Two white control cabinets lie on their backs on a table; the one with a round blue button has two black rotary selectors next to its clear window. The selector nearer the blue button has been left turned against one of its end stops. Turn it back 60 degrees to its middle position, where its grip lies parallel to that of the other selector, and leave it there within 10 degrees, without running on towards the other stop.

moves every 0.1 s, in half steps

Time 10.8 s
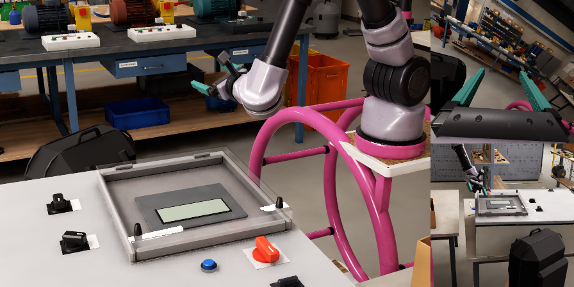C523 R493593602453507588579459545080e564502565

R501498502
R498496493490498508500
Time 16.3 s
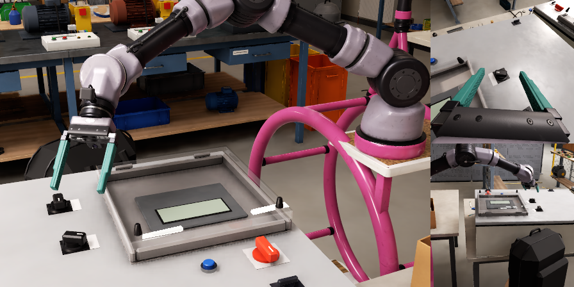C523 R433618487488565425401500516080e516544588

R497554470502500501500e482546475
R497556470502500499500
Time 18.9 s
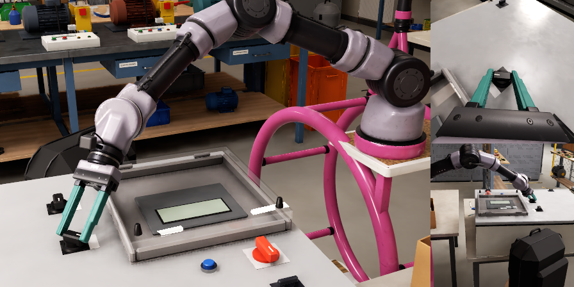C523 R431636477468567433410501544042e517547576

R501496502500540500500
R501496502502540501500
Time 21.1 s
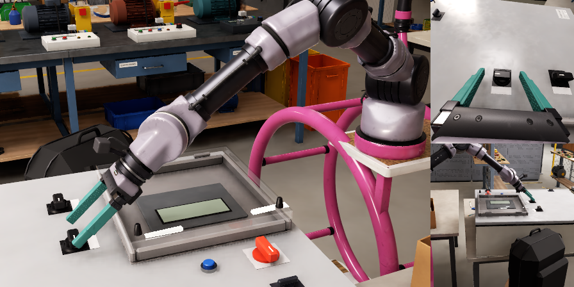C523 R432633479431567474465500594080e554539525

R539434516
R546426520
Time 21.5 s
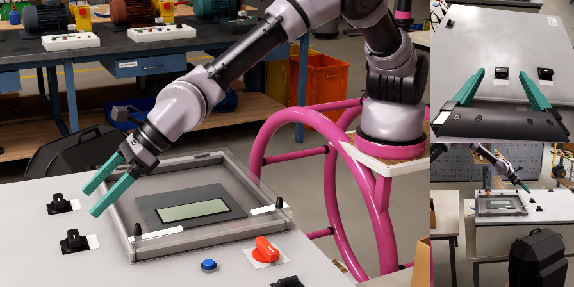C523 R441619482431567474465500594080e564526528

R535450515
R520472511
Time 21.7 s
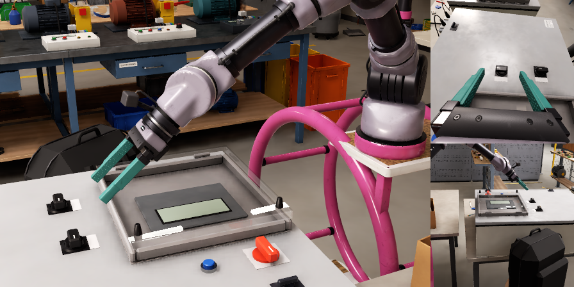C523 R445613484430567474465500594080e569522529

hold
hold
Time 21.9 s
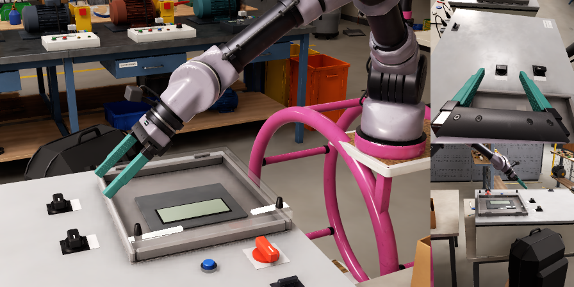C523 R446612484431567474465500594080e570521530

hold
hold
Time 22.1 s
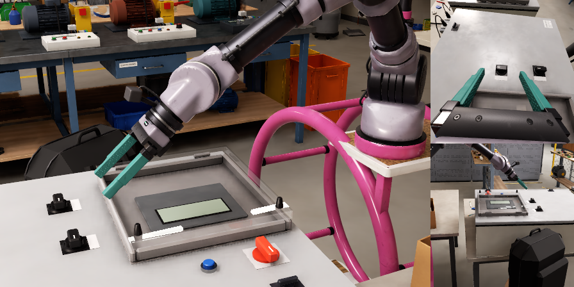C523 R446612484431567474465500594080e570521529

hold
hold
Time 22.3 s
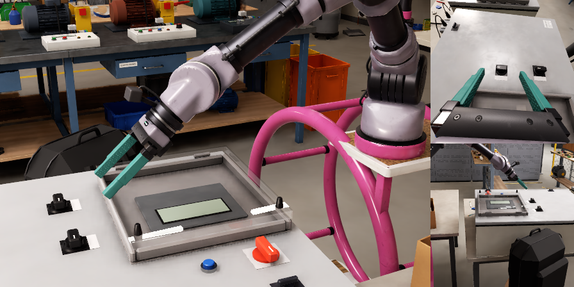C523 R446612484431567474465500594080e570521529

hold
hold
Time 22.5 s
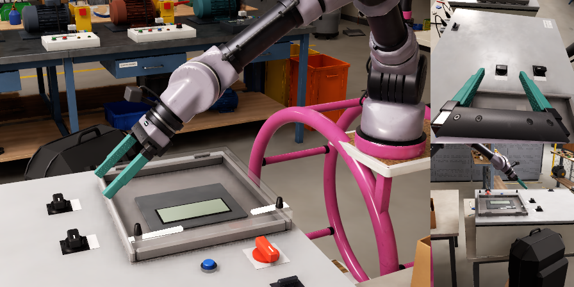C523 R446612484431567474465500594080e570521529

done
